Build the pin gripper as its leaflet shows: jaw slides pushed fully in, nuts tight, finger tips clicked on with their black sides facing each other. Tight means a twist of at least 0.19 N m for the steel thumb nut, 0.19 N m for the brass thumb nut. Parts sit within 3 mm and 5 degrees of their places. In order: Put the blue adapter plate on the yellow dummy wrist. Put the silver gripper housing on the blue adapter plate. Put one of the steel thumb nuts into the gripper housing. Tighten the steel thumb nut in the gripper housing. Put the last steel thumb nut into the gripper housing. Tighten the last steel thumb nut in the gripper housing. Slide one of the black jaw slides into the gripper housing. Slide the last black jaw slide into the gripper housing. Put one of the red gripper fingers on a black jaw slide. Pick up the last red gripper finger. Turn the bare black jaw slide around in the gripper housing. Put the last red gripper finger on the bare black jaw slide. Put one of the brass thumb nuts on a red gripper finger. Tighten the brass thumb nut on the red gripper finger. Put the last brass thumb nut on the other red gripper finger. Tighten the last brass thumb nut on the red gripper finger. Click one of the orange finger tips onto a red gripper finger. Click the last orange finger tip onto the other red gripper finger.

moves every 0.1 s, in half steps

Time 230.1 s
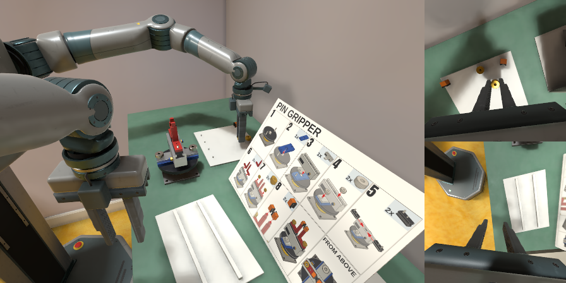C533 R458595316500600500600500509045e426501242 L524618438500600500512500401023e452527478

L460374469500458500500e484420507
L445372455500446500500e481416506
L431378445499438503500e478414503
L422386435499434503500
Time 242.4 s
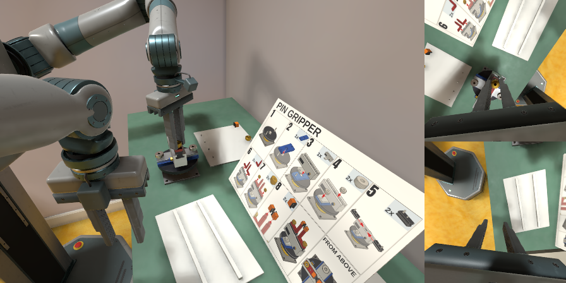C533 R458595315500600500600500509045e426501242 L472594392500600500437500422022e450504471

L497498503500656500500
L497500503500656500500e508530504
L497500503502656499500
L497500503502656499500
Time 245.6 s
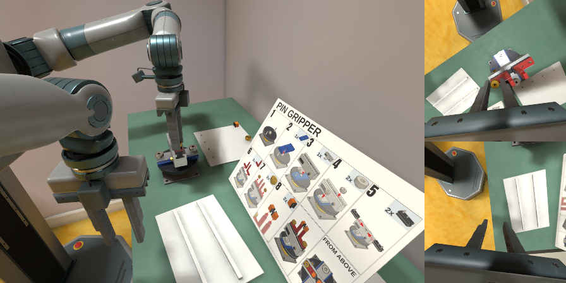C533 R458595316500600500600500509045e426501242 L472595392499600500498500600030e452516474

L498498501500344500500e498478492
L498498501500344500500
L498498501502344499500
L498498501502344499500e498478492
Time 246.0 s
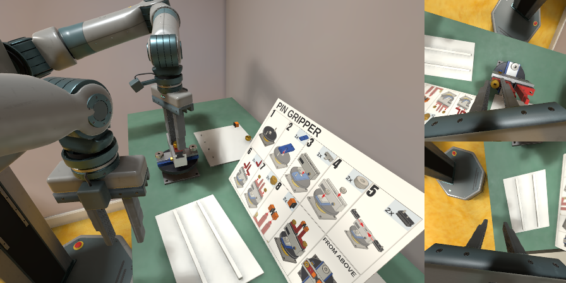C533 R458595316500600500600500509045e426501242 L472595392499600500424500565030e451513473

L498498501500344500500
L498498501500344500500e496474493
L498498501500344500500
L498498501500344500500
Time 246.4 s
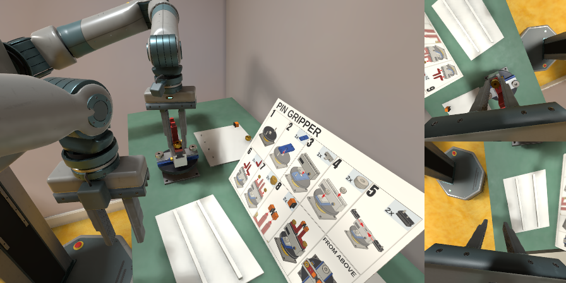C533 R458595316500600500600500509045e426501242 L472595392500600500401500488030e451508472

L496498501500344500500e496474489
L498498501500344500500
L499498503500344500500e495468485
L499498503500344500500
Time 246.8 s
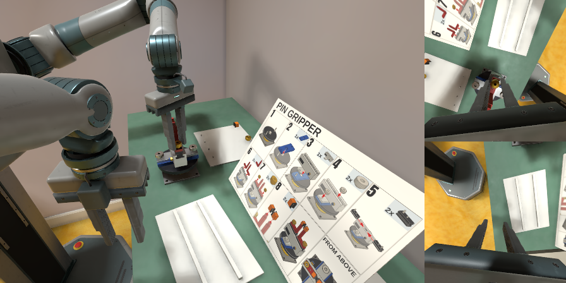C533 R458595316500600500600500509045e426501242 L472595392500600500442500418030e450504471

L499498503500344500500
L496498501500344500500e493470485
L498498501500344500500
L498498501500344500500e492464482
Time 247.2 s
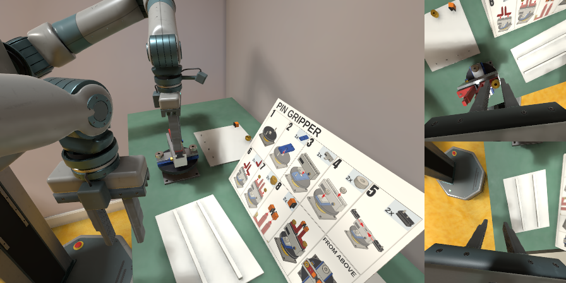C533 R458595316500600500600500509045e426501242 L472595392500600500522500402030e449499469

L498498501500344500500
L498498501500344500500
L499498503500350500500e491464478
L496498501500390500500
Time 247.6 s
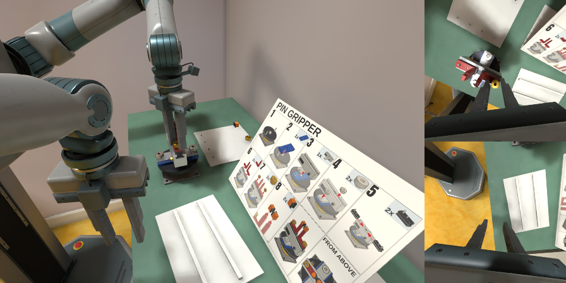C533 R458595316500600500600500509045e426501242 L472595392500600500587501450030e447493466

L498498501499434498500
hold
hold
L499498503
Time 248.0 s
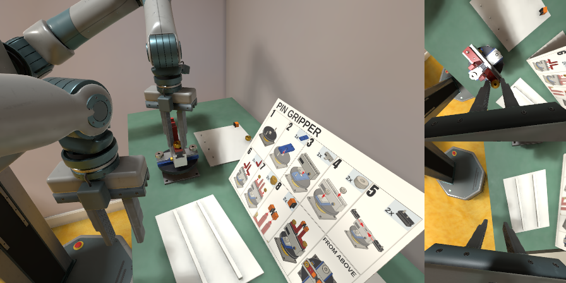C533 R458595316500600500600500509045e426501242 L472595392500600500597500476030e446491464

L499498503500500500500
L499498503500500500470
hold
hold
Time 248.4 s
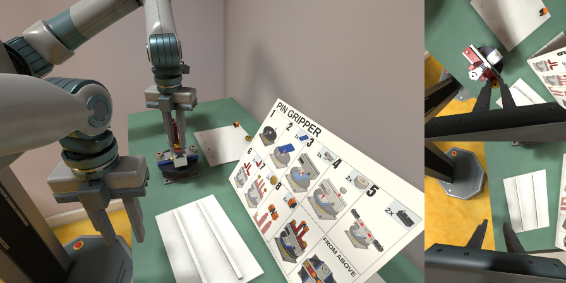C533 R458595316500600500600500509045e426501242 L472595392500600500597500477023e446491465

hold
L496498501500508500500
L496498501500546500500
L496498501500592500500
L498498501500628500500e512538517
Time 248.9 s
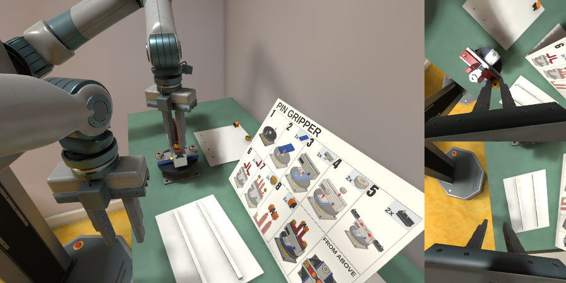C533 R458595316500600500600500509045e426501242 L472595392500600500591500459023e447492466

L496498501500646500500
L496498501500652500500
L496498501500654500500e513540513
L496498501501656502500
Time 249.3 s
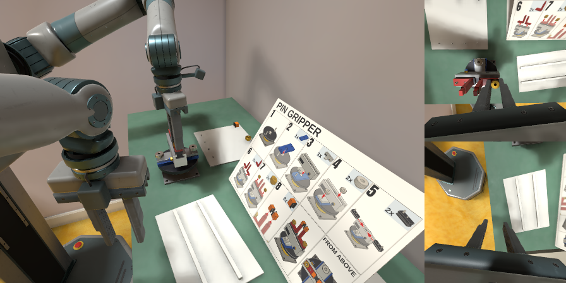C533 R458595316500600500600500509045e426501242 L472595392501600500535500406023e448498469

L496498501501656502500
L496498501501656502500e509534510
L497498503501656502500
L497498503500656500500
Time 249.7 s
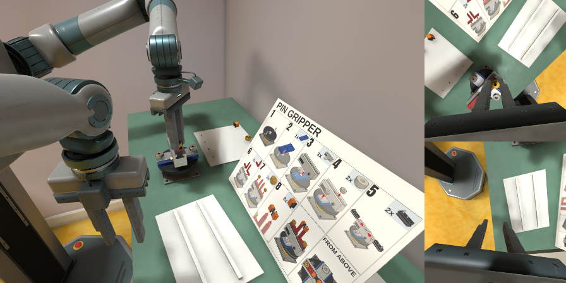C533 R458595316500600500600500509045e426501241 L472595392500600500454500411023e450503471

L497498503500656500500e508532506
L497498503500656500500
L497500503502656499500
L497500503502656499500e508528504
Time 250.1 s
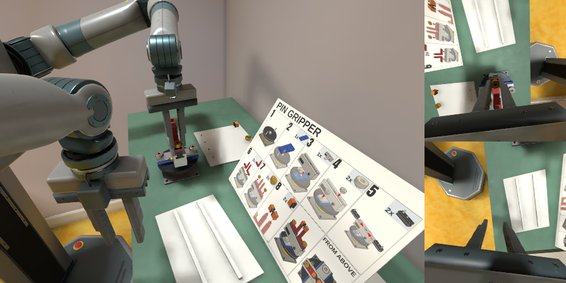C533 R458595316500600500600500509045e426501241 L472595392500600499403500474023e451508472

L497500503500656500500
L497500503500656500500
L497498503500656500500e505526503
L499498503500656500500
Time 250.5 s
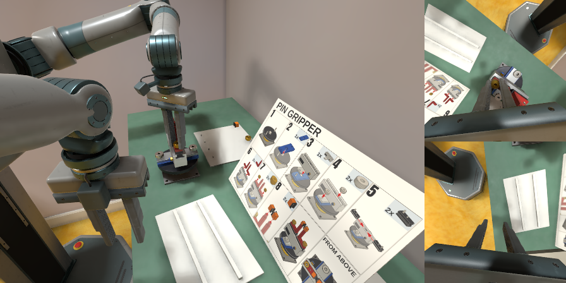C533 R458595316500600500600500509045e426501242 L472595392500600500416500554023e452512473

L499498503500658500500e504520501
L499498503500658500500
L499498503500656500500
L499498503500656500500e504520501
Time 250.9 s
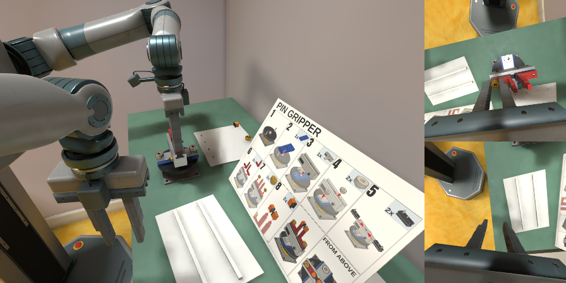C533 R458595316500600500600500509045e426501242 L472595392500600500484500599023e452516474

L499498503500656500500
L499498503500656500500
L496498501500648500500e504518499
L496498501500610500500
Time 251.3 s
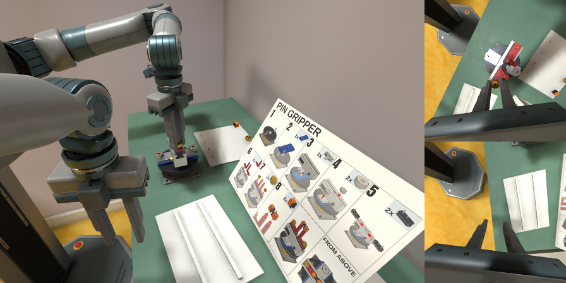C533 R458595316500600500600500509045e426501242 L472595392500600500562500579023e452519474

L496498501500566500500
hold
hold
hold
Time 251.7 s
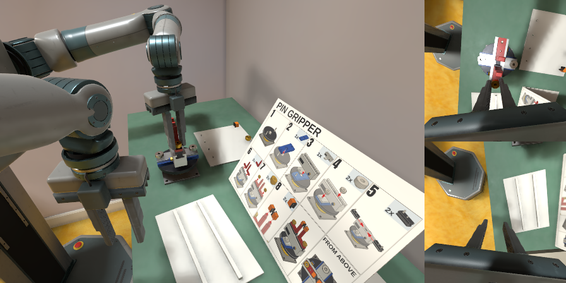C533 R458595316500600500600500509045e426501242 L472595392500600500581500558023e452519474

hold
L498498501500500500510
L498498501500500500507
hold
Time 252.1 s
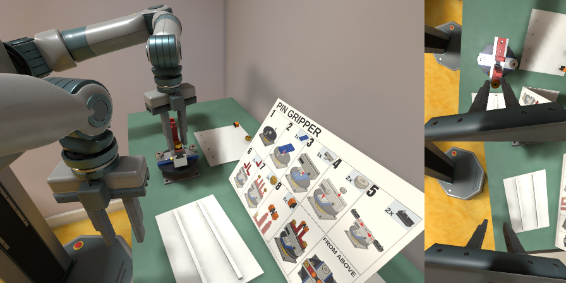C533 R458595316500600500600500509045e426501242 L472595392500600500581500558031e452519474

hold
L499498503500492500500
L499498503500454500500
L499498503500408500500
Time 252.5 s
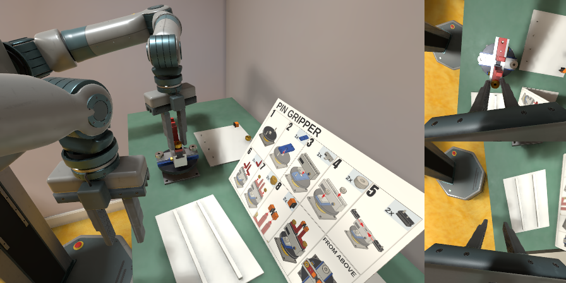C533 R458595316500600500600500509045e426501242 L472595392500600500580500560030e452519474

L498498501500372500500e500486494
L498498501500354500500
L498498501500348500500
L496498501500346500500e498482494
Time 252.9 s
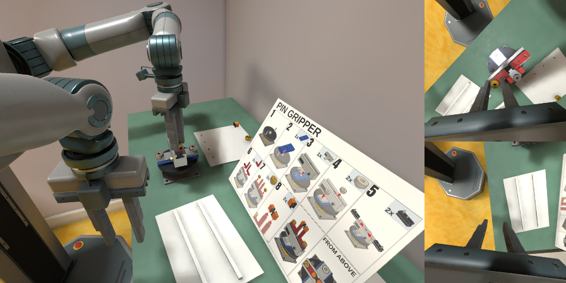C533 R458595316500600500600500509045e427501242 L472595392500600500518500598030e452517474

L496498501500344500500
L496498501500344500500e498478492
L498498501500344500500
L498498501500344500500e496476495
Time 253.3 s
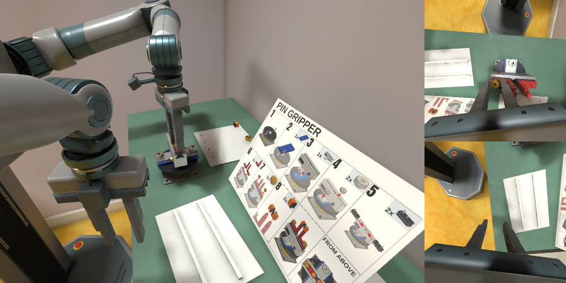C533 R458595316500600500600500509045e426501242 L472595392500600500440500580030e452514474

L498498501500344500500
L498498501500344500500
L498498501500344500500e497476490
L498500501500344500500
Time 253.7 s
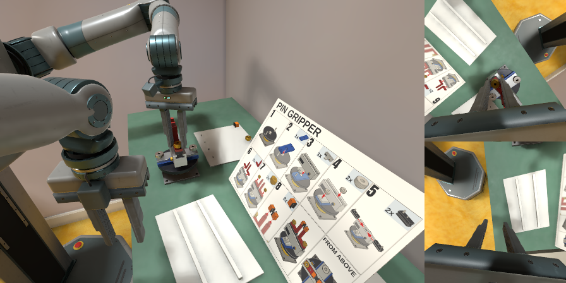C533 R458595316500600500600500509045e426501242 L472595392500600500400500509030e451510473

L498498501500344500500e496472489
L498498501500344500500
L498498501500344500500e496472489
L497498503500344500500
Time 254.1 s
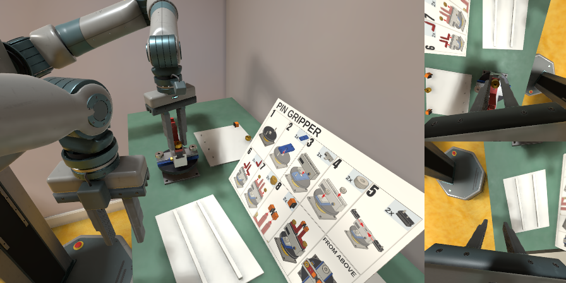C533 R458595316500600500600500509045e426501242 L472595392500600500427500432030e450506471

L499498503500344500500e494470487
L499498503500344500500
L498498501500344500500
L498498501500344500500e493468485
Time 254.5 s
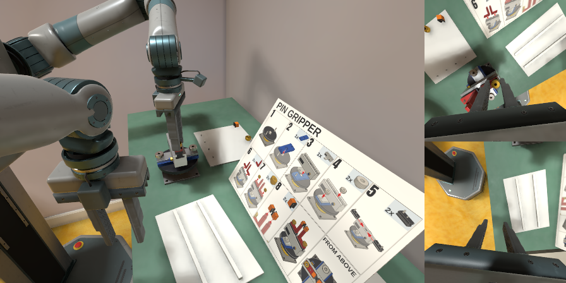C533 R458595316500600500600500509045e426501242 L472595392500600500501500400030e449501470

L498498501500344500500
L498498501500344500500
L496498501500344500500e491464480
L499498503499350498500
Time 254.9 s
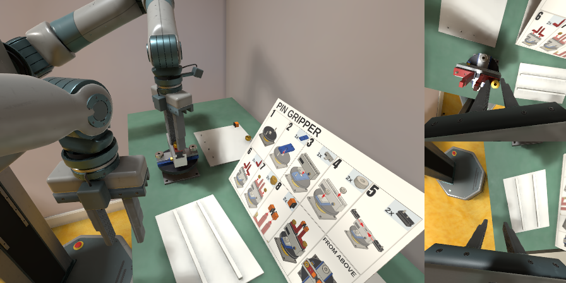C533 R458595316500600500600500509045e426501242 L472595392500600501575501433030e448496467

L498498501499390498500
L498498501499434498500
hold
hold
